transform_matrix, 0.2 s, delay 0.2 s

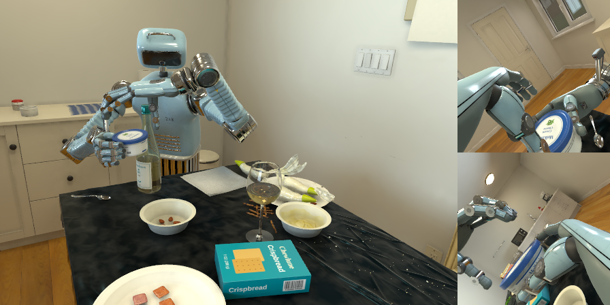R 608 127 219, -11 98 13, 99 11 5, 85, tips 15 43 129, 25 149 129, 6 140 127, -11 138 123, -28 144 107. L 608 146 289, -1 -24 -97, -36 90 -22, 108, tips 16 -22 127, 25 -155 127, 6 -155 127, -11 -156 122, -28 -155 103. Camera 1392 630 513, -91 -24 -33, -27 96 4
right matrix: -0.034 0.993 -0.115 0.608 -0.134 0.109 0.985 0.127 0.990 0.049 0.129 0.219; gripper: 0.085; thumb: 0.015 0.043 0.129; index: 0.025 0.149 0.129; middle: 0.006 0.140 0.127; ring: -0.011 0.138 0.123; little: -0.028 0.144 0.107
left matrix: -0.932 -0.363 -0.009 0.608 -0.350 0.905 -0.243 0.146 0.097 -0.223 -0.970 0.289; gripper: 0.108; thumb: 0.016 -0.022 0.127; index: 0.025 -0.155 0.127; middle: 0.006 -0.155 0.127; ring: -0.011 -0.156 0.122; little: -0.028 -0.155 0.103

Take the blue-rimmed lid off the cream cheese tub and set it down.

right matrix: -0.087 0.976 -0.199 0.604 -0.042 0.196 0.980 0.109 0.995 0.094 0.024 0.221; gripper: 0.070; thumb: 0.017 0.058 0.130; index: 0.024 0.134 0.132; middle: 0.007 0.128 0.127; ring: -0.011 0.141 0.123
left matrix: -0.985 -0.170 -0.031 0.606 -0.156 0.953 -0.260 0.135 0.073 -0.251 -0.965 0.290; thumb: 0.016 -0.021 0.126; index: 0.025 -0.156 0.127; ring: -0.011 -0.157 0.122; little: -0.028 -0.156 0.103
